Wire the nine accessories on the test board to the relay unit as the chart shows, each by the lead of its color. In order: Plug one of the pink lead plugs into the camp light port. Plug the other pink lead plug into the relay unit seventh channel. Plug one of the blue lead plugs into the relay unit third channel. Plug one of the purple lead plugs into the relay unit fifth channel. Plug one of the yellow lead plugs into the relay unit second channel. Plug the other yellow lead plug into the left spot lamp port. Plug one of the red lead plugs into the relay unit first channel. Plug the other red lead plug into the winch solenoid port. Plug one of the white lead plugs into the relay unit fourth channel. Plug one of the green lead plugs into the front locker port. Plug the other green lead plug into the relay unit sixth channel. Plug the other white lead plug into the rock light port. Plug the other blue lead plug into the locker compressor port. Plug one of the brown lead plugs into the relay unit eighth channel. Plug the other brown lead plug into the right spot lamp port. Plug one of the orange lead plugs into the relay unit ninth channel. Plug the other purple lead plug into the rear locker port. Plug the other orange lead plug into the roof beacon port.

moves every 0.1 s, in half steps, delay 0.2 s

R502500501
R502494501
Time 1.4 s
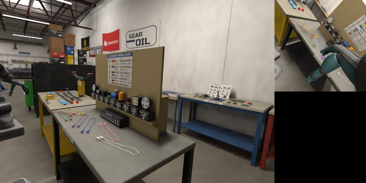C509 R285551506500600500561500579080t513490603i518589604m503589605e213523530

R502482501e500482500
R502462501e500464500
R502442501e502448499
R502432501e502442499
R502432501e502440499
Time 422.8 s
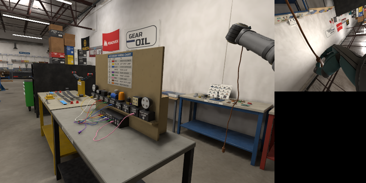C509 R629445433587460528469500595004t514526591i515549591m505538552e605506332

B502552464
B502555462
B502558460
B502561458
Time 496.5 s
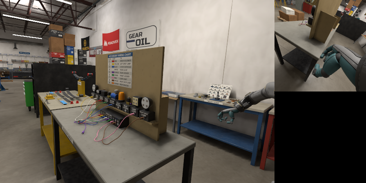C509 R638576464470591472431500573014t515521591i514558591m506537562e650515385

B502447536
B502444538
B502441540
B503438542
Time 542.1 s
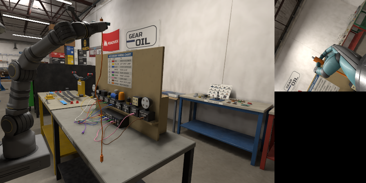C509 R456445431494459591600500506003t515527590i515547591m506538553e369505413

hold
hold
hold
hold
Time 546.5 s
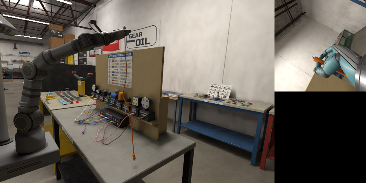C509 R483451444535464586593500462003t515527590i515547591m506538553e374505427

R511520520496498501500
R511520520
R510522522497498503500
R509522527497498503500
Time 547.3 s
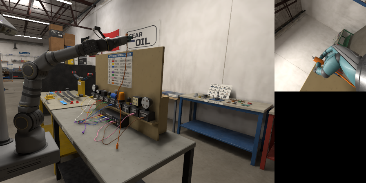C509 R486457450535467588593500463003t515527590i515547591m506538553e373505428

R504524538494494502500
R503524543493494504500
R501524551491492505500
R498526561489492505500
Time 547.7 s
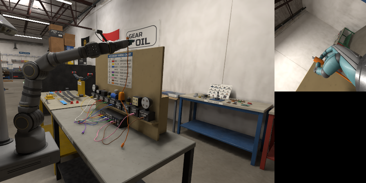C509 R487461455532469590594500466003t515527590i515547591m506538553e374505428

R496526569486490504500
R493528574486490504500
R492530577485490504500
R492536577481490507500
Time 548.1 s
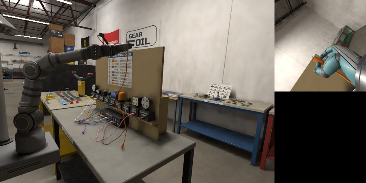C509 R486465463529474592595500470003t515527590i515547591m506538553e373505429

R490548579473492509500
R490562586467492509500
R489578590459494511500
R487590592454496512500
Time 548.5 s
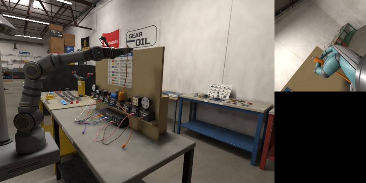C509 R484470475525483595597500475003t515527590i515547591m506538553e373505430

R485600591450500513500
R480606586446502514500
R476614579442504516500
R468624575441506518500
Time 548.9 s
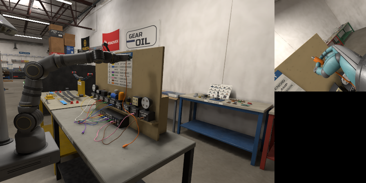C509 R482483489523506597597500477003t515527590i515547591m506538553e373505432

R464632568439510518500
R461636562437512519500
R457636555439514520500
R454636552441516520500
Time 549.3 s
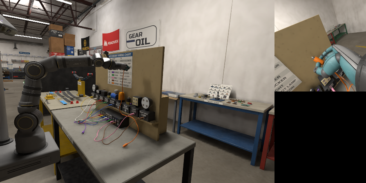C509 R478502500523535591597501475003t515527590i515547591m506538553e371504433

R448636547446518523500
R443636542450520524500
R436634538457522526500
R431634535462522527500
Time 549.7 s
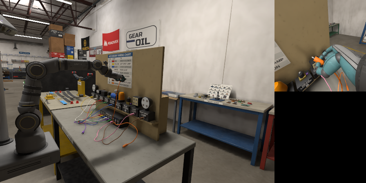C509 R471524508524563574594502467003t515527590i515547591m506538553e370504435

R428634532466524528500
R430636531470524527500
R435638534478526527500
R441642536484526525500
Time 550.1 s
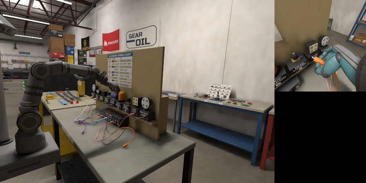C509 R460545513521580556590507456003t515527590i515547591m506538553e372505439

R449646541490526523500
R458650542496524522500
R464650543501524520500
R468652544505524519500
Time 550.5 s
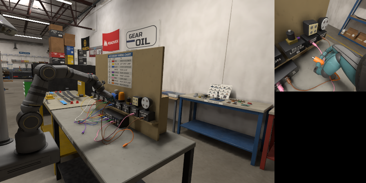C509 R451566518517588545582513444003t515527590i515547591m506538553e376508446

R476652544507522519500e548548564
R485654543509522518500
R495652543509518518500
R503648541511516518500
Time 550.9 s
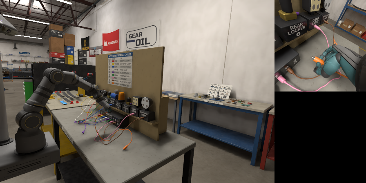C509 R445588524514589544573521434003t515527590i515547591m506538553e381513456

R507630535510514514500
R507606527507510512500
R507570517
R503538510503504503500
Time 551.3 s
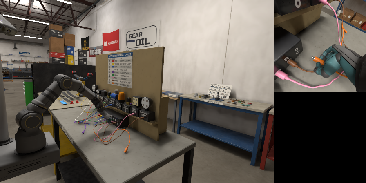C509 R445612531510588547563531429003t515527590i515547591m506538553e390525468

R503516503502502501500
R500504500
hold
hold
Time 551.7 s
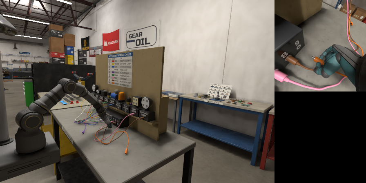C509 R445619533509587548561534428003t515527590i515547591m506538553e392528470

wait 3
R499498498
hold
hold
R501498498
Rt503516491i503486492
hold
hold
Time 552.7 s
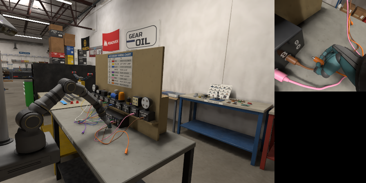C509 R445619533508587548561534428003t515527590i515547591m506538553e392528470

R522500511501502498500
R539500523501504498500
R551502530503506497500
R551500530
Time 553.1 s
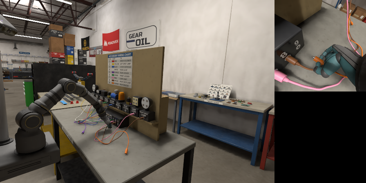C509 R445619533509587549561534428003t516527590i515548592m506538553e392528470

R542500526
R535498522501502498500
R528500519
R523500517
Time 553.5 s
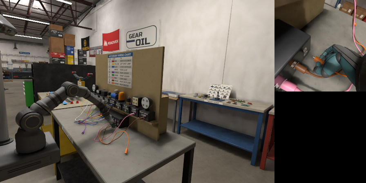C509 R453619538511586549559534427003t516527589i515548592m506538553e395534473

R518500514t500515492i503485490
R516498512
R513498511
R513498511
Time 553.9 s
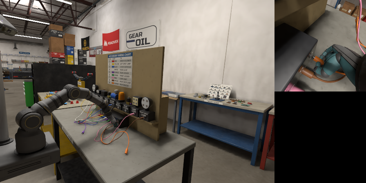C509 R456619541512586549559534427003t516527589i515548592m506538553e396538474

R514498513
R514498513
R514498515
R514496515
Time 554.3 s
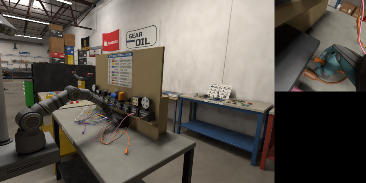C509 R458620541512586549559534426003t513528589i516548592m506538553e397541475

R512498513
Rt505514493
R509498510
hold
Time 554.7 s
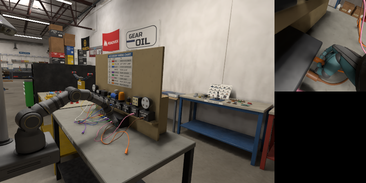C509 R459619542512586549558534426002t512528589i516549592m506538553e397542476

hold
hold
R505498505
R501500502t503511496i502488493
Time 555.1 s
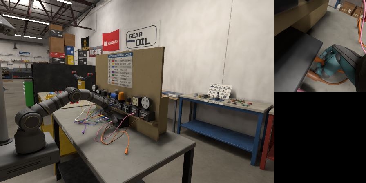C509 R459619543512586549558534426002t513528589i516549592m506538553e397542476

Rt501504499i501495498
R501500502t500499500i500501500
Rt500499500
Rt500498500i500501500
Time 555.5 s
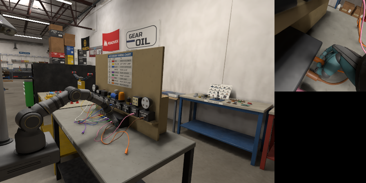C509 R458619543512586550559534427004t513527589i516550593m506538553e397542476

Rt500497500i500501499
Rt499494500i499506499m500500501
Rt500492502i498509499m500499504
Rt501496501m500498506
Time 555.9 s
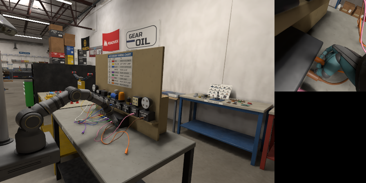C509 R459619543512586549559534427007t512525589i515552592m506538553e397542476

Rt502499501i500503500m500499506
Rm500499504
Rt501501500i500499500m499499504
Rm499500504
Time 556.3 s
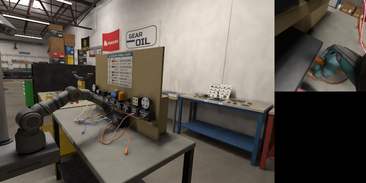C509 R458619543512586549559534427015t513520590i514559592m506536558e397542476

Rm499501504
Rm500501505
Rm500502505
Rm500502505
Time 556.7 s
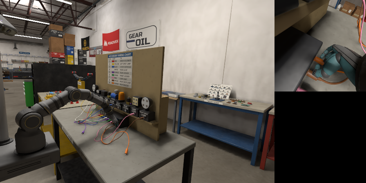C509 R458619543512586549559534427014t514520590i514559592m505536560e397541476

hold
hold
hold
R497480488
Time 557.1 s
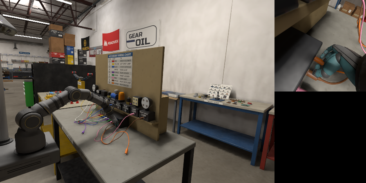C509 R458619543512586549559534427014t514521590i514559592m505537563e397541476

R489456476
R473426462e482422457
R456404450m500500499
R442388445
R433382441m500500498
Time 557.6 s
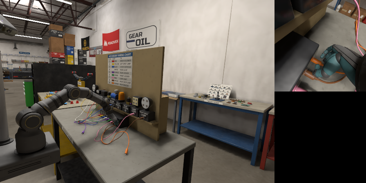C509 R457615540512586550559534427015t514521590i514559592m505537565e396536473

R431380442
R431384442m500499498
R439396450
R449416458
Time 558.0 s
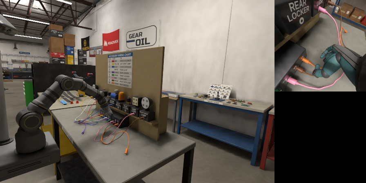C509 R447596531512586550559534427015t514521590i514559592m505537563e387518461

R468444471
hold
R494486493
hold
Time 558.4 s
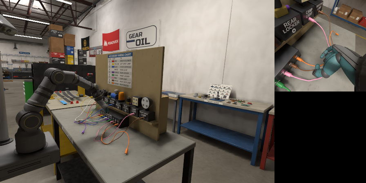C509 R440584525512586550559534427014t514521590i514559592m505536562e381512454

hold
hold
B501499500
B508494500
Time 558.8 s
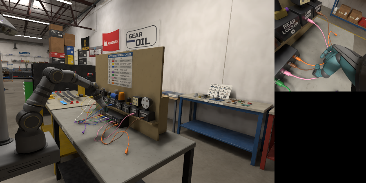C509 R439583525512586549559534427014t514521590i514559592m505536562e380511453

B518485500
B528478500
B529477500
B521483500
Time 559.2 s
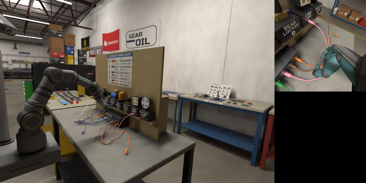C509 R442582525512586549559534427014t514521590i514559592m505536562e384511454

hold
hold
hold
hold
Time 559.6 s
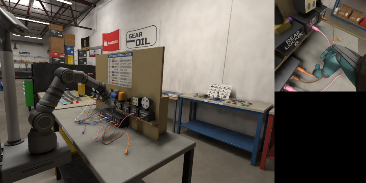C509 R455583525511586549559534427014t514521590i514559592m505536562e395511454

hold
hold
hold
R480500493490486503500
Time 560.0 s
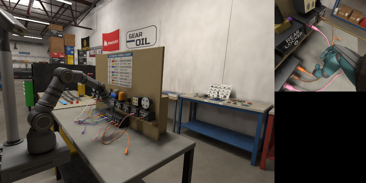C509 R454583525512586549559534427014t514521590i514559592m505536562e395511454

R457502487479472506500
R431504481465454509500
R415508477457444511500
R405512476453436510500
R398518474449434510500
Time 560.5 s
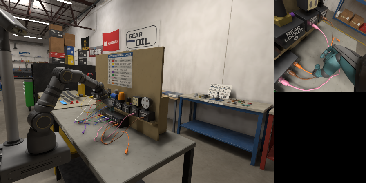C509 R449583523505590544566530431014t514521590i514559592m505536562e393510453

R396524474448434508500
R393530473448434506500
R394538475447434504500
R391546473448432499500
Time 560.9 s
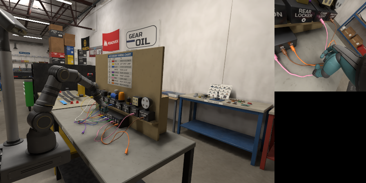C509 R434586519491598519585518450014t514521590i514559592m505536562e389509451

R392556475447432496500
R391566473448434491500
R394580475452436490500
R400590475456440489500
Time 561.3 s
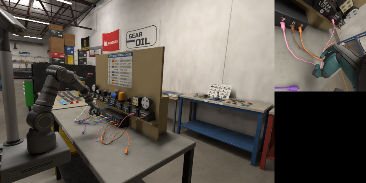C509 R418592514490599489597508478014t514521590i514559592m505536562e386508452

R424594481467454492500
R451588486478470496500
R478564494
hold
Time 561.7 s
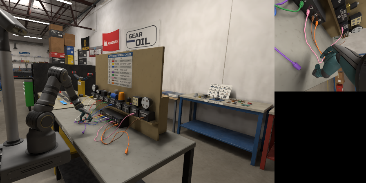C509 R402606509504593463599500511014t514520590i514559592m505536562e384513462

R498516499498498501500
hold
hold
hold
